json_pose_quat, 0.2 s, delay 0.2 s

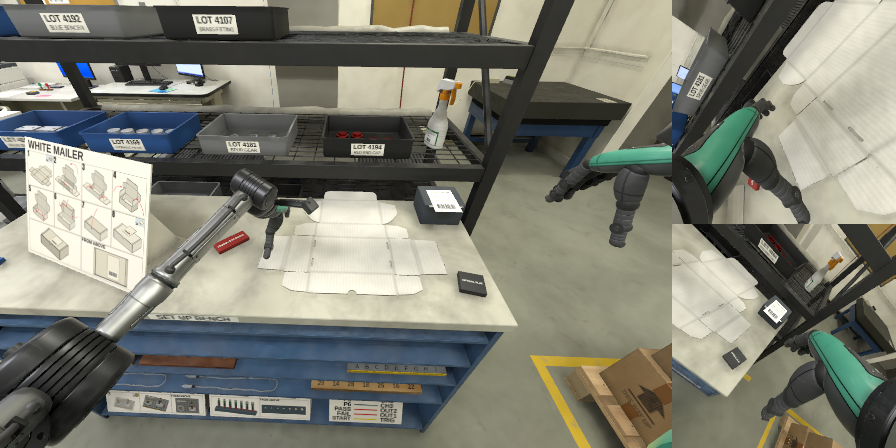R 386 -456 458, -2 0 -100, 100 -2 -2, 96, tips 15 -12 123, 21 106 124, 4 106 125, -13 107 122, -28 104 102. L 623 65 263, -1 15 -99, -97 23 5, 96, tips 15 37 106, 21 -130 107, 4 -130 108, -13 -131 105, -30 -124 85. Base. Head -8 36. Camera 110 -12 709, 77 -11 -63, -14 -99 1
{"right": {"position": [0.386, -0.456, 0.458], "rotation": [0.005, -0.713, -0.701, 0.007], "gripper": 0.096, "thumb": [0.015, -0.012, 0.123], "index": [0.021, 0.106, 0.124], "middle": [0.004, 0.106, 0.125], "ring": [-0.013, 0.107, 0.122], "little": [-0.028, 0.104, 0.102]}, "left": {"position": [0.623, 0.065, 0.263], "rotation": [0.041, -0.617, 0.783, 0.064], "gripper": 0.096, "thumb": [0.015, 0.037, 0.106], "index": [0.021, -0.130, 0.107], "middle": [0.004, -0.130, 0.108], "ring": [-0.013, -0.131, 0.105], "little": [-0.030, -0.124, 0.085]}, "base": [0.000, 0.000, 0.000], "head": [-0.141, 0.628]}

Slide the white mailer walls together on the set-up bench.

{"right": {"position": [0.450, -0.411, 0.398], "rotation": [0.001, -0.724, -0.690, 0.018]}, "left": {"position": [0.624, 0.065, 0.262], "rotation": [0.040, -0.617, 0.783, 0.064], "middle": [0.004, -0.131, 0.108], "little": [-0.031, -0.125, 0.083]}}
